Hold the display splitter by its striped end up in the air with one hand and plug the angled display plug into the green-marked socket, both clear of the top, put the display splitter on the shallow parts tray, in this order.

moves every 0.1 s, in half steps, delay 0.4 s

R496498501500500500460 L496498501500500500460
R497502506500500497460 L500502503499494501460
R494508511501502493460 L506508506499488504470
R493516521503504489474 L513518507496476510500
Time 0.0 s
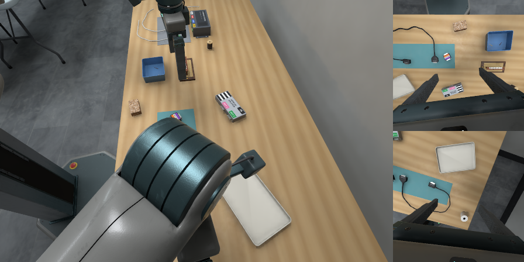C557 R494608266500600500526500403128e435551205 L480610386500600500474500596128e422554447

R490524530504506487500 L518524510493468513500
R490530535504506484500 L523530511492462514500
R489532537504506482500 L523532511492460514500
R489530537505506480500 L524530510492458514500
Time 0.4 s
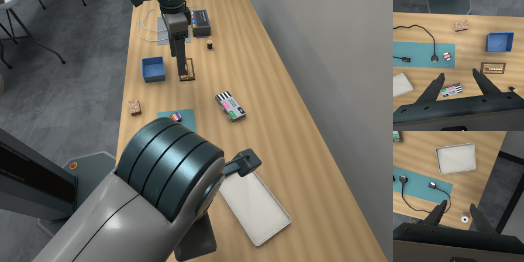C557 R493609267502600500526500403063e435551204 L481611386498600499469500595087e422554447

R488530535505506480500 L524530510490458513500
R489530537505506480500 L524530510489458511500
R489532537504506482500 L527530510487458510500
R489532537504506482500 L527530510487458510500
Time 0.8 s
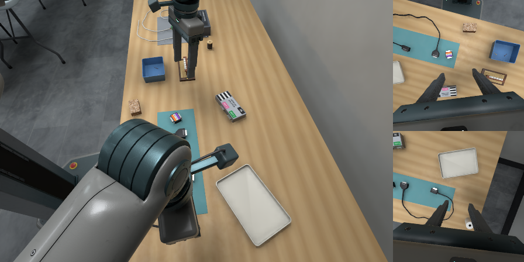C557 R492615273512599502522499402062e434553203 L485617388489599493448500585086e424558443

R489530537504506482500 L527532510487460510500
R489530537504506482500 L527530510486460509500
R490530535504508482500 L528530508485458507500
R490530535504506482500 L528530508485458507500
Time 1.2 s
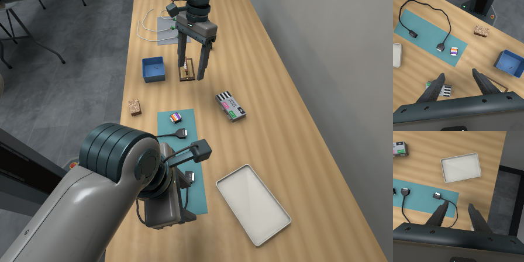C557 R491620279524597504518500402062e432556202 L491623389485597482427501569086e425562441

R489530534503506480500 L531530508484458504500
R488530535503506480500 L531530508484458504500
R488532535501506482500 L531528508483458503500
R490530535501506482500e524524529 L530530510483458503500
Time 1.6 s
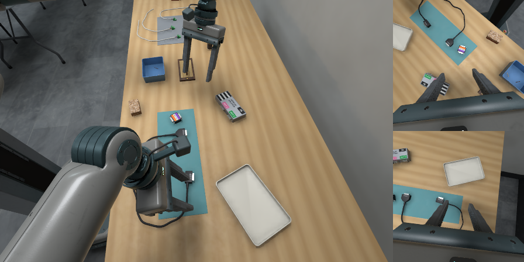C557 R490627285535593505513500401062e433560203 L496628391485594470412501548086e425567439

R489530534501506482500 L533530510482458502500
R489528534503506480500 L534528508483458500500
R489530534503508480500 L534528511482458499500
R489530534503506480500 L534526511483460497500
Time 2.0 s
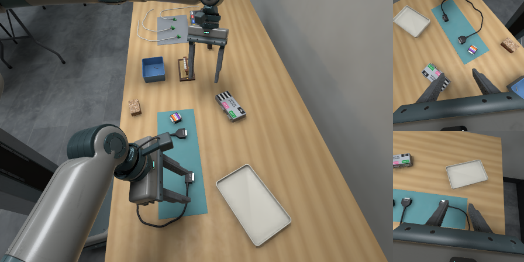C557 R488633291546589504509500400062e436564206 L502634392491590457403501523086e425572439

R489530534500506480500 L534530514482458496500
R488528535500506480500 L535528510483458494500
R488528535500506480500 L535528512483458494500
R488526533501506482500 L533524512484462493500
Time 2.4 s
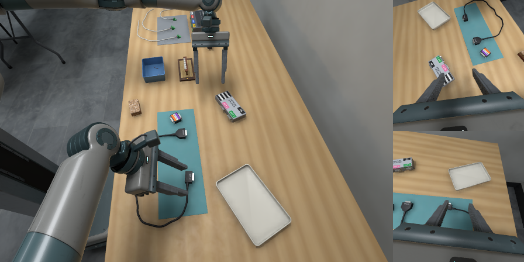C557 R487638297557582503505500400062e440569211 L509640393503585447400501497086e423578441

R489524528501506484500 L530522512486466494500
R492518523501504487500 L523518508489472494500
R494512517498504490500 L517512506491480494500
R496506510 L509506503496488496500
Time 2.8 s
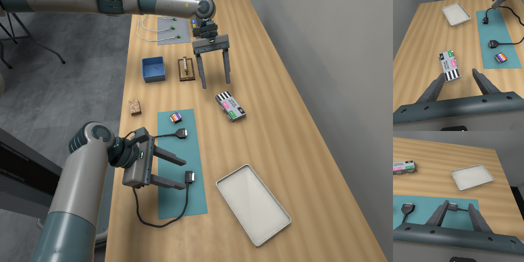C557 R485644303566575501501500400062e444578218 L516645395519579441404502472086e419585445

hold
R497500500501500499500
hold
hold
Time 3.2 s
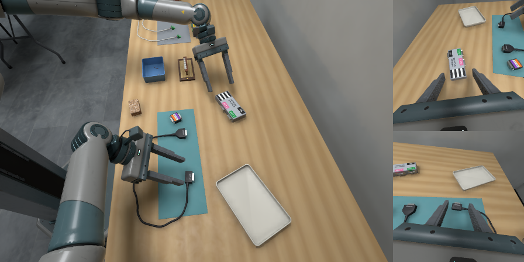C557 R484647307571570499498500400062e447585225 L520649397531574440410502456086e415591448

hold
hold
hold
R497496500 L494496500
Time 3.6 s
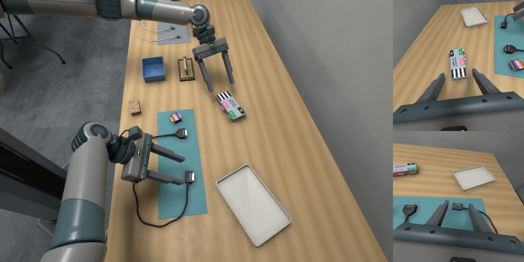C557 R484648307572569499498500400062e447586226 L521649397532573440411503455086e414591449

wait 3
R499500501 L499500499
R510512501 L504512490500498500500
R521526501 L508526480
R530538498 L512540473
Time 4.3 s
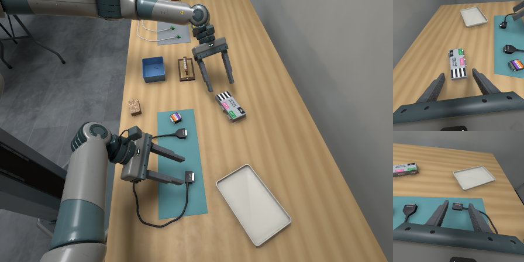C557 R484647307572569499498500400062e447586226 L520649397532573440411503455086e414591449

R530540498e506496508 L512544473
R523536500e516480518 L510538479
R516528501e523466522 L506528486
R507518501e519472521 L501518493
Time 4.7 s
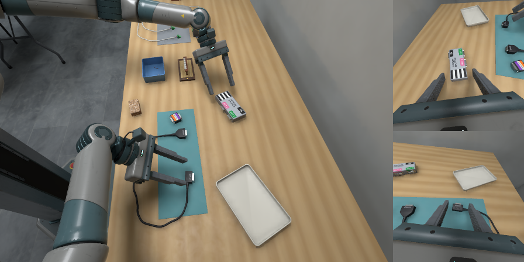C557 R486651307572569499498500400062e447586226 L522652395532574440411502455086e415592447

R504510501499500501500e514480514 L500512494
R501504499e507490510
hold
R497498500500500500500
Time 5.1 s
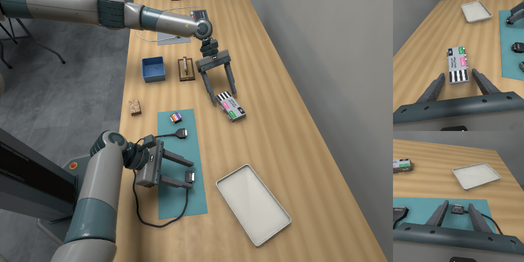C557 R491657307572569499498500400062e449584228 L524659391532573440411502454086e417595440

R496498501500500500460 L496498501499500501460
R496498501500500500460 L496498501499500501460
R499498501500500500460 L497496500500500500460
R499498501500500500490 L496496499500500500490
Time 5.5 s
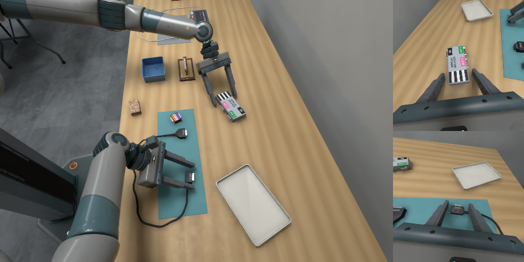C557 R491658307572570498498500400062e450581229 L524660391533574441411502454086e418596438

R499498501500500500490 L496496499499500499490
R499498501500500500490 L496496501499500499490
hold
hold
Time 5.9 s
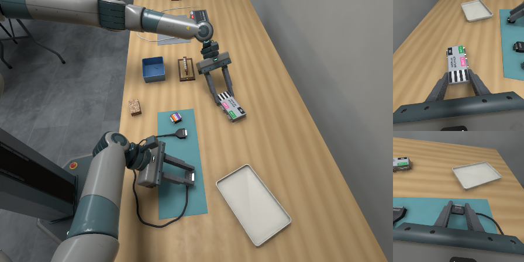C557 R491658307572570498498500400039e450581229 L524660391532574440411502454060e418595438

L497496500
hold
hold
hold
R497498500
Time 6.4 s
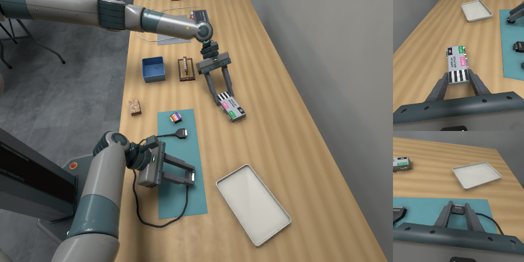C557 R491658307572570498498500400039e450581229 L524660391532573440411502455060e418596438

hold
L494494500
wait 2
L497496500500500500500
hold
R497496500 L497492500
R497486500 L494472500
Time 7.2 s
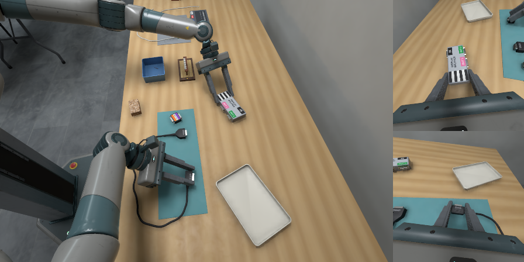C557 R491658307572570498498500400039e450581229 L524660391532573440411502454060e418596439

R497474500500498500500 L493446496499502501500
R496460501500494506500 L483420478496504504500
R492456500497490511500 L470410451493508510500
R489452497497488517500 L454428421492510511500
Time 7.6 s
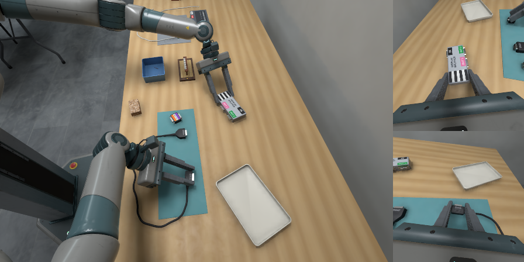C557 R491658307572570498498500400039e450581229 L524660391532574440411502454060e418595438

R484454496496488518500 L445454401490512513500
R483454492496488518500 L438478392490512513500
R480456492496486518500 L435488386489512514500
R477456489496486518500 L437492385492512514500
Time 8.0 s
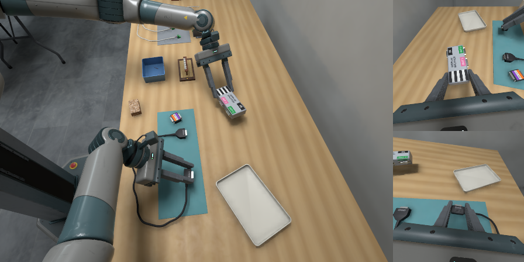C557 R490652307569573501502499400039e450577227 L521647385528574438410497457060e418591442

R474458489494486517500 L437492385492512514500
R473460488494488517500 L437492385490512513500
R473462485494488517500 L435494386490510513500
R474464486493490516500 L435494386490510513500
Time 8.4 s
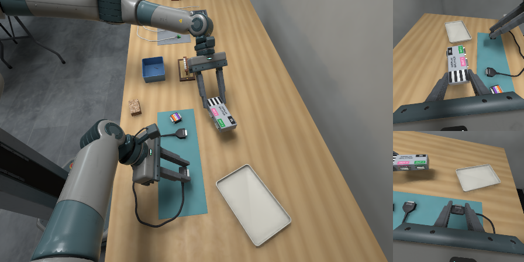C557 R488644305560580504510498401039e448568222 L510643366517572433408488464060e419591441

R477468486494490514500 L437494390492510514500
R482476490494492511500 L441492400492510511500
R486484494497494509500 L446490416493510510500
R490490499 L454490441494506509500
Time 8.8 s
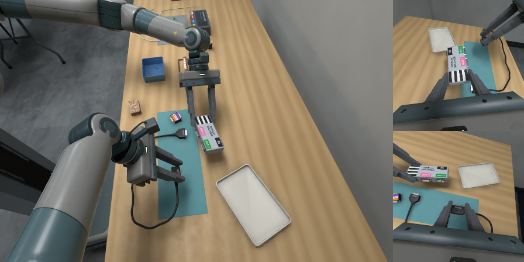C557 R483638303550586506519496402039e445561217 L499643345506570429407478471060e420593435

L462488465496504504500
L476492485497502503500
hold
hold
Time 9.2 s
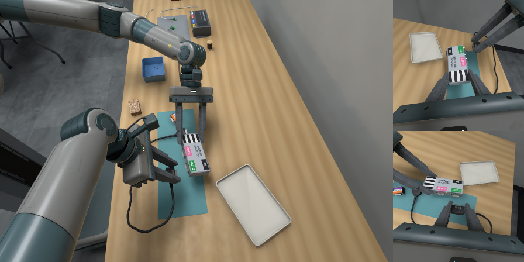C557 R481634301544589506524495403039e444557214 L489642328497567426407470477060e422596428

hold
hold
hold
hold
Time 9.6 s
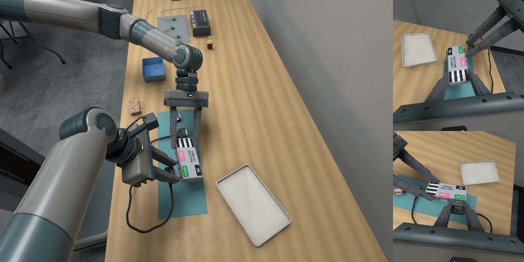C557 R480634301544590506524495403039e443556214 L486641324494566425408468479060e422597427

hold
R500496500
R506496500
R507498501
R507500501
R506500503499500499500 L496496501497502500500
R506500503 L493496501496506499500
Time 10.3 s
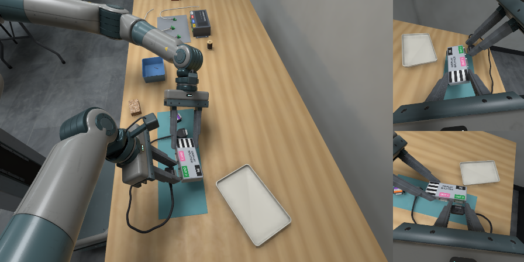C557 R480634301544590506524495403039e443556214 L486641324494566425408468479060e422597427

R506502503 L489494500494510500500
R507502501500498497500e501500504 L487492499494512500500
R508502500503494497500e494500492 L486492497494514500500
R508500500503488497500e487498482
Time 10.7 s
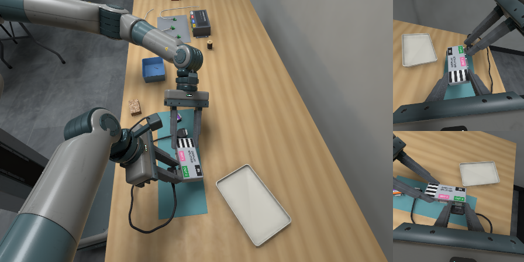C557 R482634301544590506524495403039e444556214 L486641324494566425408468479060e422597427

R508498500503490497500
L483492497
R509498503497508494500
R509500503493520493500
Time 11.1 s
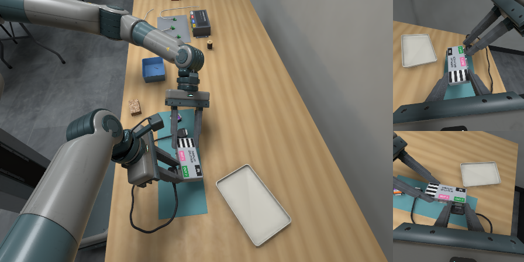C557 R482634301543590509527497404039e443556213 L486641324493565425407468481060e422597426

hold
hold
R508498500503492497500
R507498499506482497500 L484492496496512501500
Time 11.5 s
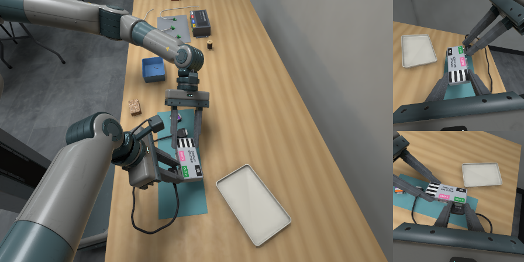C557 R483634301543590509527496404039e442556213 L486641324493565424407469481060e422597427

R508498500506484497500
hold
R510500501496508496500 L484492499
R509500503493518493500
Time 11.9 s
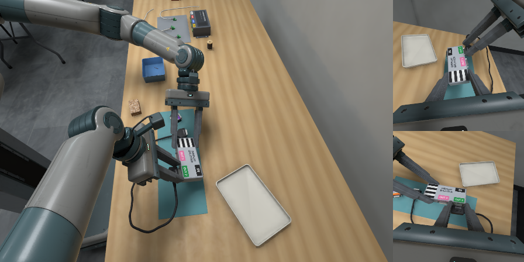C557 R483635302544590507524495403039e445556216 L486641325493565424407468481060e422597427

R510500501493518493500
hold
R507500499501494499500
R507500499506482500500
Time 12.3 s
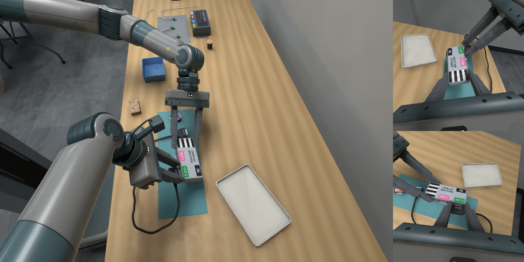C557 R483635301543590509527496404039e442556213 L486641324493565424407468481060e422597427

R508500500504486499500 L483492497496514501500
R510500501500498494500 L483492497
L482492499494516500500
hold
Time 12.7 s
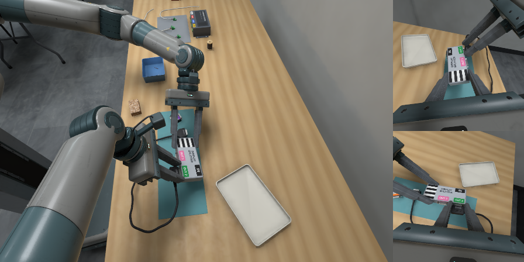C557 R483635302544590506524495403039e445556216 L486641325493565424407468481060e422597427

R510500501499502496500
hold
hold
R507498499 L486492497496510501500
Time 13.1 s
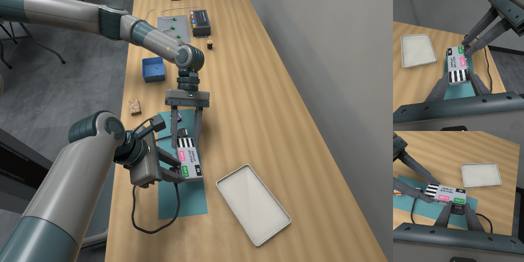C557 R483635302544590509527496404039e443557214 L486641325493565424407468481060e422597427

R506496500499502496500 L489494497497506500500
R503496500497502497500 L491494497499502501500
R500496500 L494496500500500500500
R497496500499502499500 L497498500503498500500
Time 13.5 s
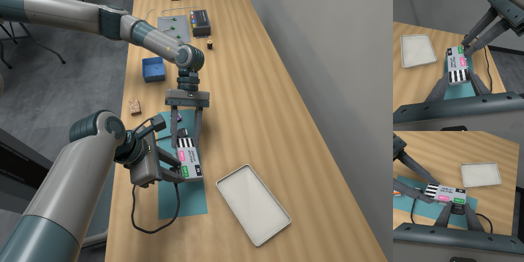C557 R483635302543590508526496404039e443557214 L486641325493565424407468482060e422597427

R496494499 L499500501503496500500
R496494499499502501500
R496494501499500501500 L500498503501496499500
hold
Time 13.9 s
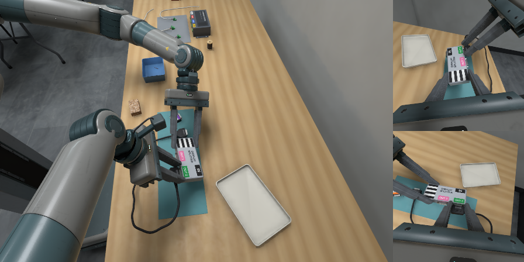C557 R484635301544590507525495403039e444556214 L486641324494565424407468480060e422597427

R496496501
hold
hold
R497496500
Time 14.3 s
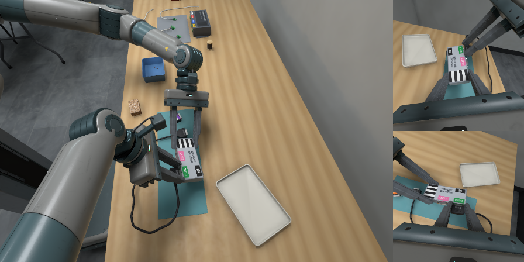C557 R484634301544590507525495403039e444556215 L486641324495565425408468479060e422597427

R499498501500500500515
hold
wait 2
R496494501
R492480500 L496496501497500500500
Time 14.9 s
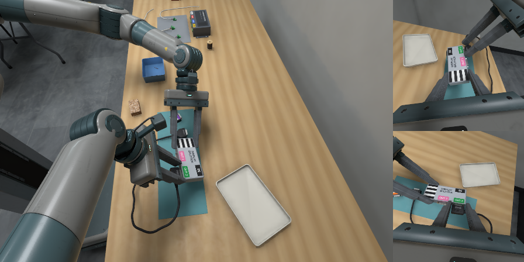C557 R484635301544590507525495403054e444556214 L486641325496566425408469478060e422597428

R483460500e497478497 L499496499
R475434497e493464493 L514500489499498499500
R467416496e490456490 L534502477501494496500
R467416496e490458493 L556504466504484490500
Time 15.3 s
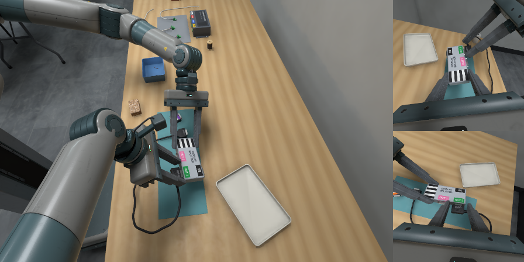C557 R484634301544590507525495403054e444556214 L486641324496567426408469478060e422596428

R470426496 L572506458507472484500
R476444499 L580508455510466482500
R483458500 L583506455511464480500
R489476500 L584508457513464479500
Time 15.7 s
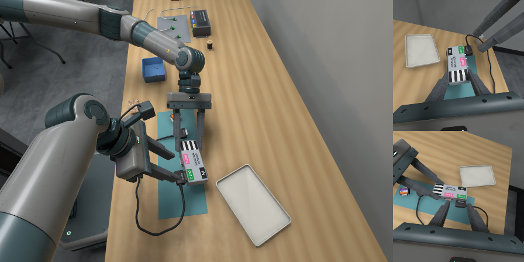C557 R479623301544590507525495403054e442551213 L490642322498567426408470476060e423596425

L582512457513464479500
R496496501 L580514458513464479500
L577518461513466482500
L569522464511472483500
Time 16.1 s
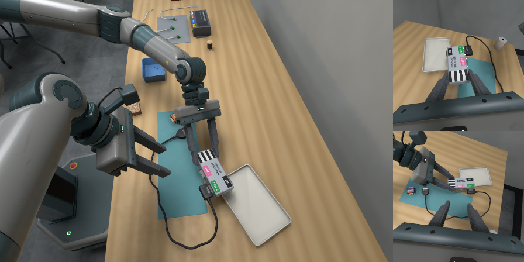C557 R476613300544590507525495403054e441545212 L505644314519571432412482456060e426593416

L559526468508478489500
L544526476
L528522483501494496500
L514512491
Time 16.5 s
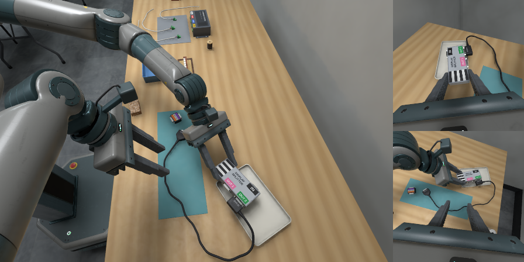C557 R476613300544590507525495403054e441545212 L519648306540573445422496437060e430589403

hold
hold
hold
hold
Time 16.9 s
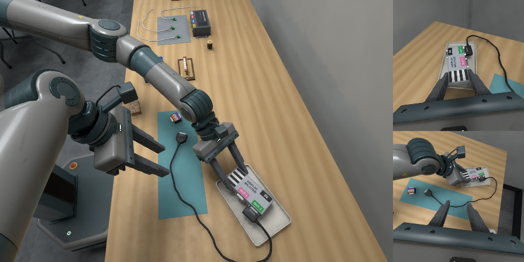C557 R476613300544590507525495403054e441545212 L528654301547573451427501432060e429589387

L496506499
L494516497497500497500
L494522497
L496520499497500497500
L496512501
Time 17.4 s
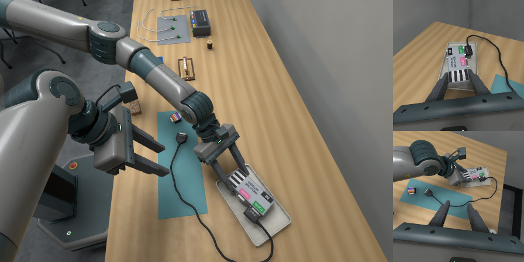C557 R476613300544590507525495403054e441545212 L528654301547573451427501432060e429590386

L496506501499500499512
L496502501
hold
hold
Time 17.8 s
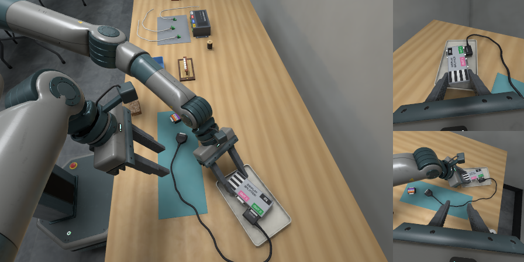C557 R476613300544590507525495403054e441545212 L528658301548572450427501432060e428592385

L496494501
L496476501
L494454503
L487426507
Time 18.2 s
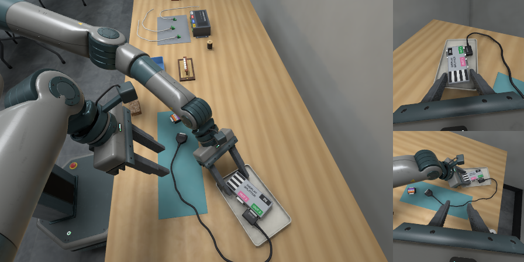C557 R476613300544590507525495403054e441545212 L528659300548572450427501432072e428593384

L479410510
L469410514
L465424516
L466444514
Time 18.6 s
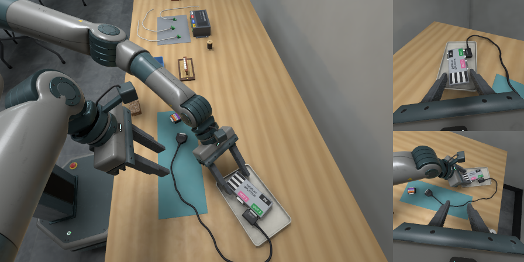C557 R476613300544590507525495403054e441545212 L527653301548572450427501432072e429590388

L473462510
L484478504
L492490503
L496496501
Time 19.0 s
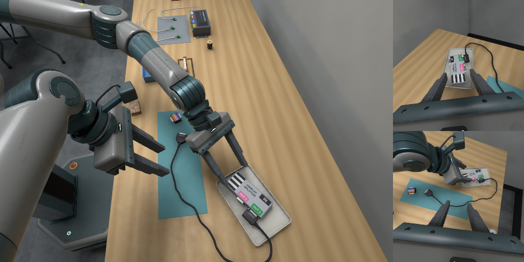C557 R476613300544590507525495403054e441545212 L523640303548572450427501432072e431584397

hold
hold
hold
hold
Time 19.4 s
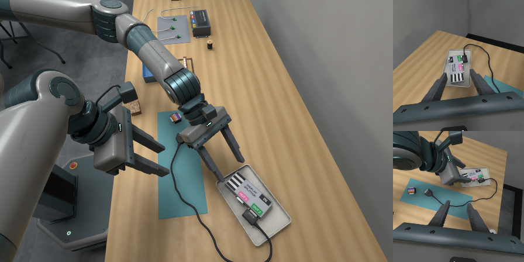C557 R476613300544590507525495403054e441545212 L520637303548572450427501432072e432582402

hold
hold
hold
hold
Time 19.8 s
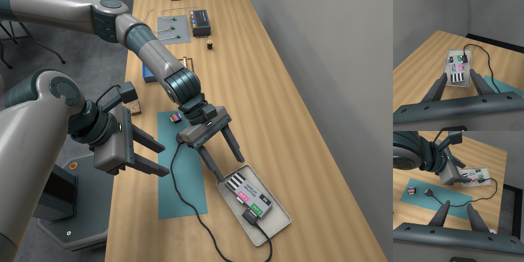C557 R476613300544590507525495403054e441545212 L521637304548572450427501432072e432582402

hold
hold
hold
hold
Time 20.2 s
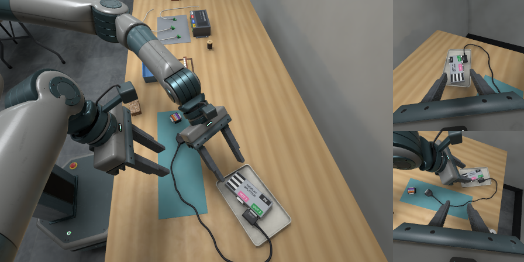C557 R476613300544590507525495403054e441545212 L521637304548572450427501432072e432582402

done
